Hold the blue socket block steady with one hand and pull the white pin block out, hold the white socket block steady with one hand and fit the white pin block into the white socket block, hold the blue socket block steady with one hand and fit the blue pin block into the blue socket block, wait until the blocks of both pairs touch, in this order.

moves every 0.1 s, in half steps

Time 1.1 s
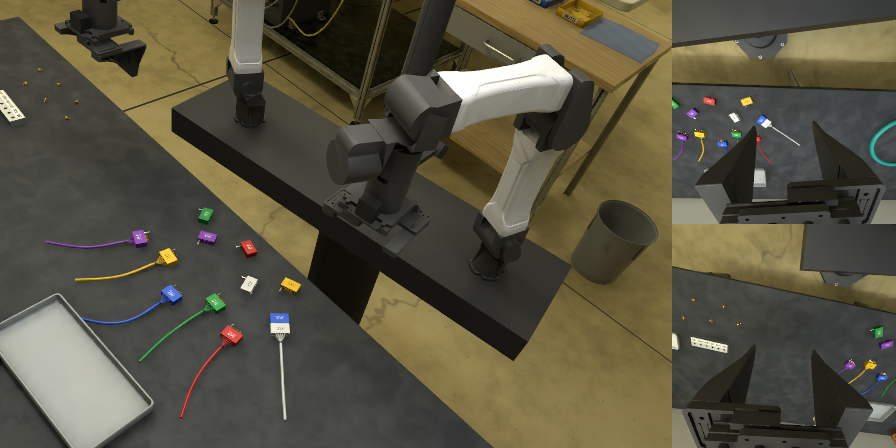C545 R433672498499600501581501441075 L553666403500600500581500441075

L500500500500500500475
R502500494498502503500 L494508498500496500500
R505500487493506505500 L485520496497490500500
R511500476485512509500 L474538495494482501500
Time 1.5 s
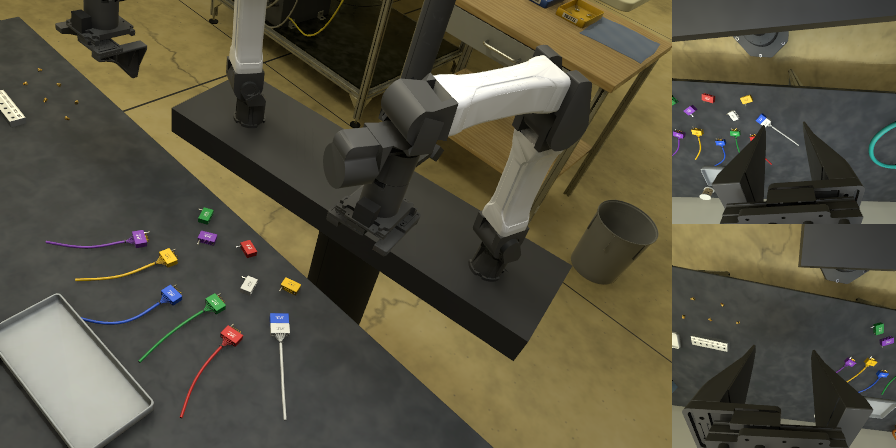C545 R434672497497600498579501439075 L551669403500600499583500444050

R517500465480516512500 L462556490492472501500
R522500456473520515500 L452568490489466501500
R525500448470522515500 L448576492488462503500
R526500444467522513500 L445578492488462503500
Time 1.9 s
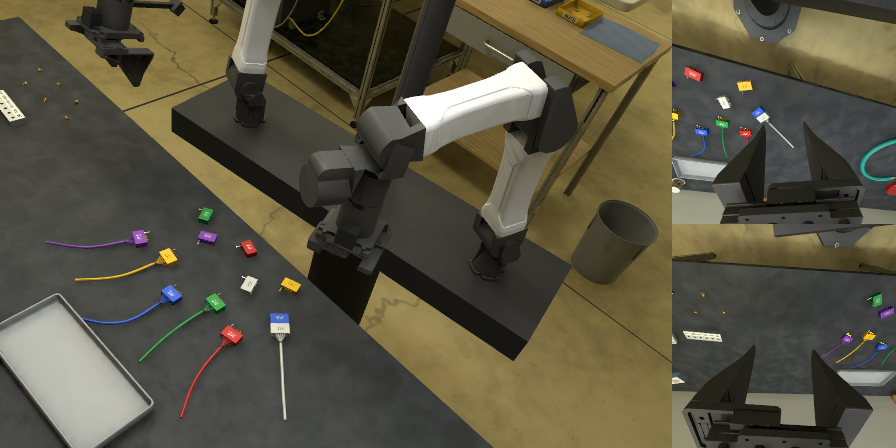C545 R437672488486597482571497429075 L542681401499600492593498464050

R526500444464522510500 L444580494488462503500
R527500443464522507500 L442578493489460501500
R528500441464520504500 L443576491489460501500
R530500439462518500500 L447572489489462501500
